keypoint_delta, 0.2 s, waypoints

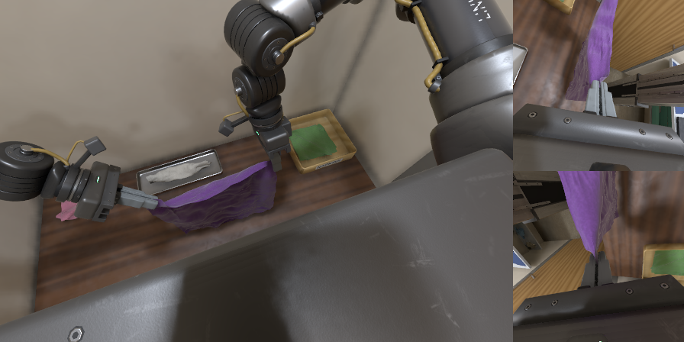R 47 475 263, 21 93 -29, -31 35 88, 2. L -229 463 164, 73 69 -1, 32 -34 -88, 2. Base. Camera 822, 0 89 46, 100 0 0

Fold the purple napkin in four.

R500500500501499498498502506 L500500500501497496498500504 B500500500
